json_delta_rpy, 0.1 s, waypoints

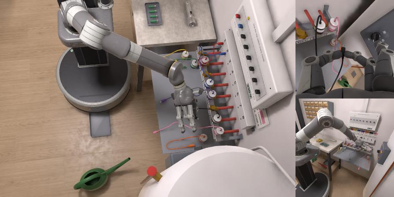R 630 547 216, 70 38 -61, 70 -52 48, 5, tips 0 -20 159, 30 95 176, 0 9 162, -30 95 176. Base. Camera 955 190 1597, -30 9 -95, 11 99 6

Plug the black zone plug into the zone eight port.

{"arm": {"position": {"x": 28.6, "y": 57.4, "z": 47.3}, "rotation": {"roll": -7.2, "pitch": -11.4, "yaw": 24.5}, "grip": 0.00, "thumb": {"thumb_x": 0.0, "thumb_y": 20.6, "thumb_z": -13.2}, "index": {"index_x": 0.0, "index_y": -0.7, "index_z": -0.2}, "middle": {"middle_x": 0.0, "middle_y": -33.1, "middle_z": -27.1}, "ring": {"ring_x": 0.0, "ring_y": -0.1, "ring_z": 0.1}}}
